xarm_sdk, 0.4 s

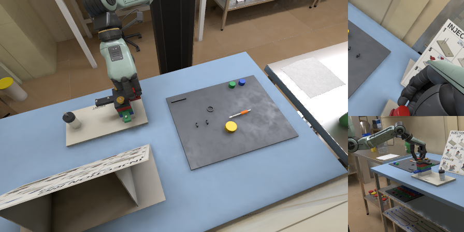R 568 10 128, -1 1 -100, 89 46 0, 18, tips 20 37 148, 30 74 150, 8 73 150, -13 51 68. Base. Camera 936 246 600, -51 -14 -85, -20 98 -4
arm.set_servo_cartesian([567.7, 10.4, 128.3, -179.8, -0.4, 117.5])
arm.set_gripper_position(130)
arm.move_thumb(20.3, 36.8, 148.3)
arm.move_index(30.1, 74.3, 149.8)
arm.move_middle(7.5, 72.8, 149.6)
arm.move_ring(-13.5, 51.3, 67.5)
base.move(0.0, 0.0, 0.0)

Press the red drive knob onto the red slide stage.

arm.set_servo_cartesian([567.9, 10.4, 120.8, -179.9, -0.3, 117.4])
arm.set_gripper_position(22)
arm.move_thumb(20.8, 45.5, 145.9)
arm.move_index(29.2, 68.9, 148.3)
arm.move_middle(7.5, 68.4, 147.8)
arm.move_ring(-13.4, 50.5, 68.0)
